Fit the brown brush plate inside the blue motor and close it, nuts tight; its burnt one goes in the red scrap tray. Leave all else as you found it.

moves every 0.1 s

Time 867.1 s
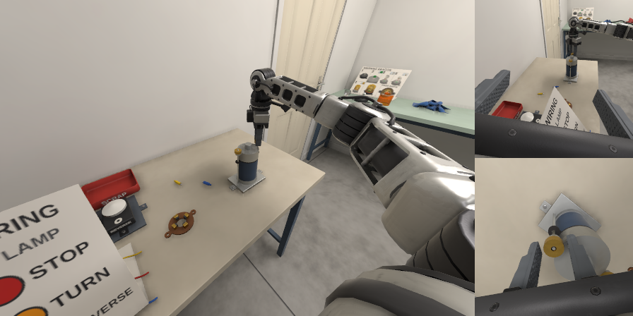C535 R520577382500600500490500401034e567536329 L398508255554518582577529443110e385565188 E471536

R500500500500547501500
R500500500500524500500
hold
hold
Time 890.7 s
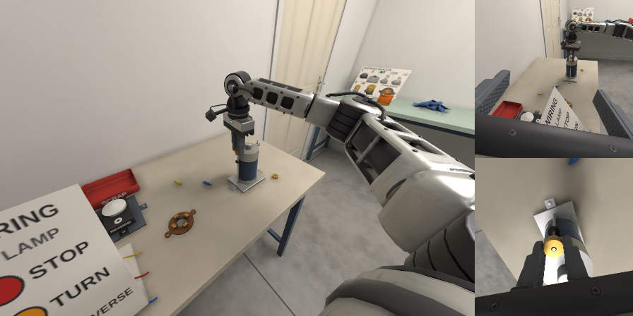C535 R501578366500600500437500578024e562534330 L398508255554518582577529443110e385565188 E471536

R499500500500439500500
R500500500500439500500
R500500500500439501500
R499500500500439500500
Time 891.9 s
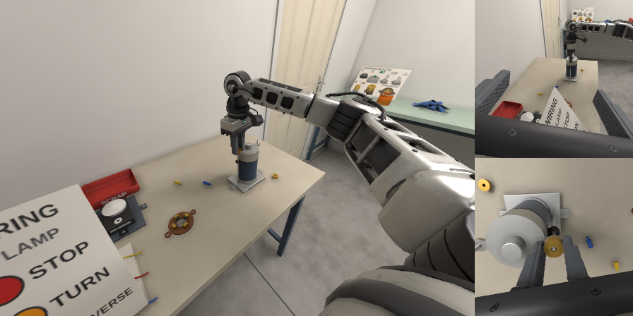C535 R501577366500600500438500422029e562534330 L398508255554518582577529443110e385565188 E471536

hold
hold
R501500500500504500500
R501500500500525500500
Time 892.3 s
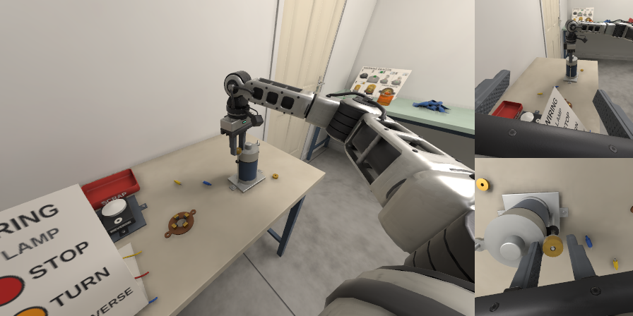C535 R501577366499600500436500423034e563534330 L398508255554518582577529443110e385565188 E471536

R500500500500548500500
R500500500500559500500e500498501
R500500500500560500500
R500500500499561500500
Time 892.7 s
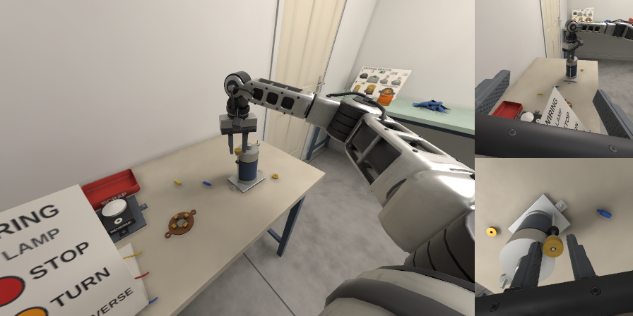C535 R501578366500600500400500490034e563534330 L398509255554518582577529443110e385565188 E471536

R500500500499561500500
R500500500500561500500
R500500500500561500500
R500500500500561500500
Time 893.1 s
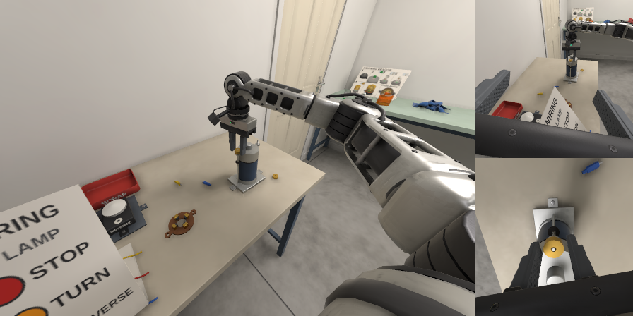C535 R501578366500600500431500572034e563535330 L398509255554518582577529443110e385565188 E471536

R500500500500561500500
R500500500500561500500e501498500
R500500500500561500500
R500500500500561500500
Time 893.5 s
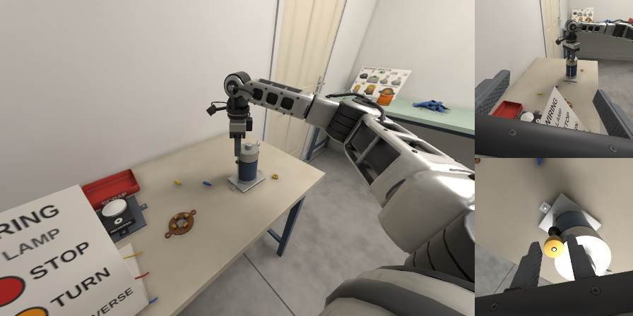C535 R501578366500600500513500599034e563534330 L398509255554518582577529443110e385565188 E471536

R500501500500561500500
R500500500500561500500
R500500500500561500500
R500500500500560500500
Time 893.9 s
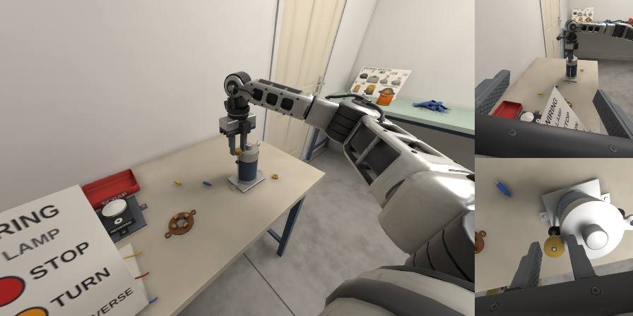C535 R501578366500600500586500551034e562535330 L398509255554518582577529443110e385565188 E471536

R500500500500560500500
R500500500500561500500
R500500500500561500500e501498500
R500500500500561500500
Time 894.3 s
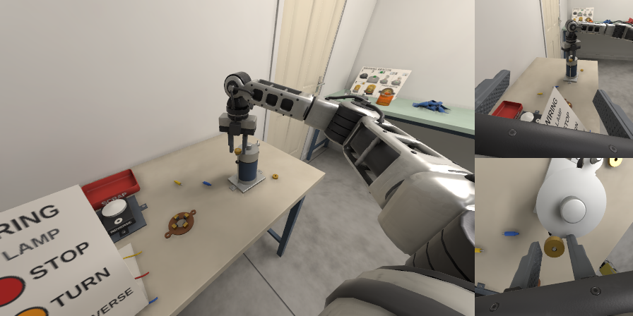C535 R501578366500600500594500466034e562535330 L398509255554518582577529443110e385565188 E471536

R500499500500557500466
R500500500500536500500
R500500500500514500500
hold
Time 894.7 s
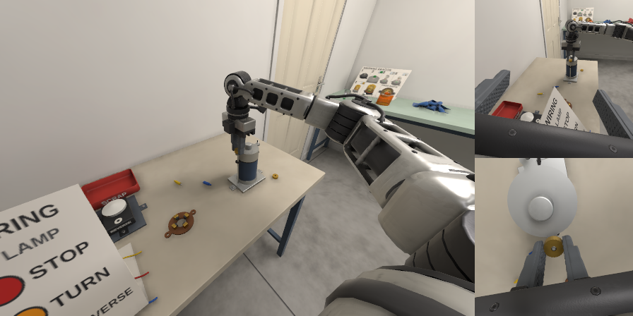C535 R501578366500600500562500421024e562535330 L398508255554518582577529443110e385565188 E471536

R500500500500496500500
R500500500500474500500
R500500500500452500500
R500500500500442500500
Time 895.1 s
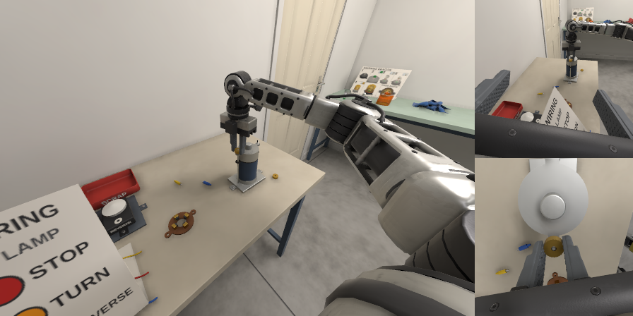C535 R501578366500600500585500448024e562535330 L398508255554518582577529443110e385565188 E471536

R500500500500440500500
R500500500500439500500
R499500500500439500500
R499500500500439500500
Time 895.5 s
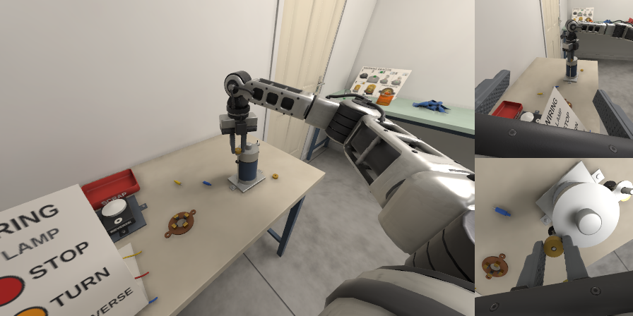C535 R501577366500600500594500534024e562535330 L398508255554518582577529443110e385565188 E471536

R499500500500438500500
R499500500500438500500
R499500500500439500500
R499500500500439500500
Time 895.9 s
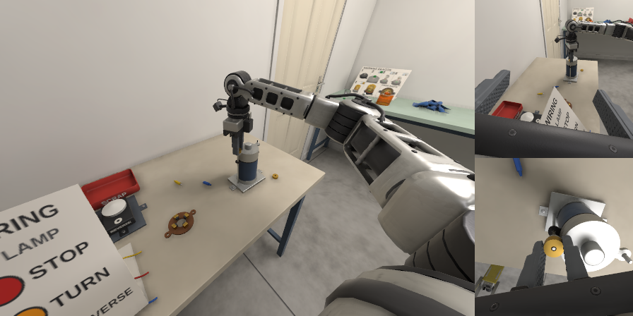C535 R501577366500600500532500595024e562535330 L398508255554518582577529443110e385565188 E471536

R499500500500439500500
R499500500500439500500
R499500500500439500500e501497501
R499500500500439500500
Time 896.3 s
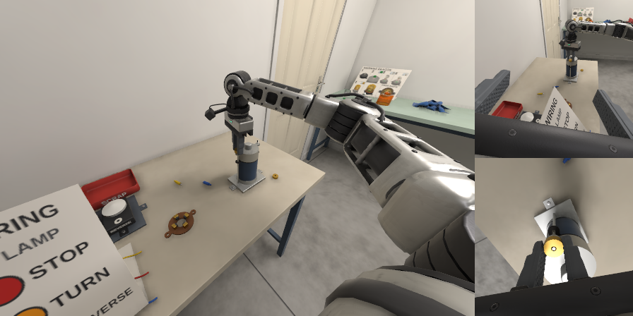C535 R501577366500600500446500584024e562534330 L398508255554518582577529443110e385565188 E471536

R499500500500439501500
R499500500500439501500
R499500500500439500500
R499500500500439500500
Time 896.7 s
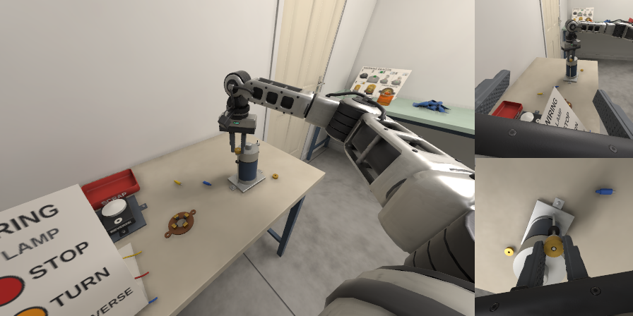C535 R501577366500600500400500510024e562534330 L398508255554518582577529443110e385565188 E471536

R499500500500439501500
R500500500500439501500
R500500500500443500500
R500500500500464500500
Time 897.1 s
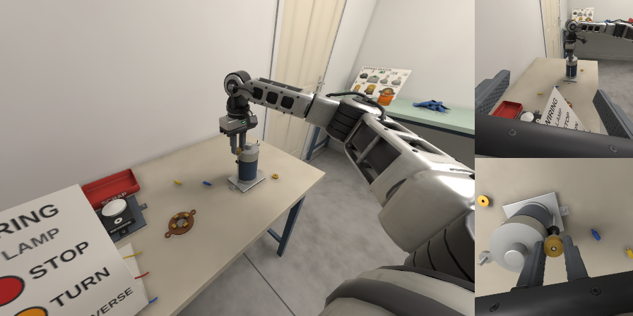C535 R501577366500600500429500430024e562534330 L398508255554518582577529443110e385565188 E471536

hold
R500500500500498500500
hold
hold
R500500500500500500511
